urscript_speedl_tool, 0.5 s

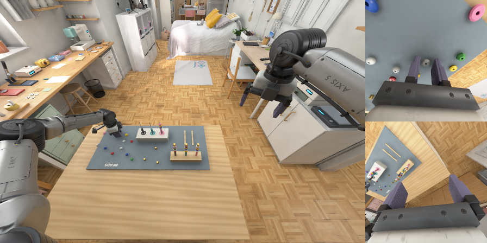R 256 271 308, 0 100 0, 85 0 -53, 94. L -437 672 485, 0 100 0, -32 0 95, 28. Base. Camera 701, 0 75 66, 100 0 0

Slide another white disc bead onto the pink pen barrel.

speedl(in_tool([0.000, 0.000, 0.000, 0.00, 0.00, 0.00]), a=5) # right
rq_move(0) # right
speedl(in_tool([-0.002, -0.001, 0.012, 0.00, 0.00, -0.02]), a=5) # left
rq_move(220) # left
set_base([0.000, 0.000, 0.000])
